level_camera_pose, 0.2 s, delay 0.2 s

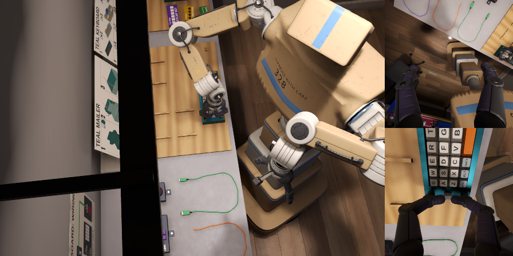R 40 1580 787, 0 100 1, 99 0 11, 10, tips 0 -15 130, 0 11 132. L 202 1160 361, 0 100 0, -56 0 83, 126, tips 0 75 146, 0 -74 147. Base. Camera 1633, -3 91 42, 100 3 0
R510895447500600501599500511010t500500500i500500500 L550790340500600500444500583126t500500500i500500500 B500500500

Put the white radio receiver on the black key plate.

R510896447500600501599500511000t500509495i500484489
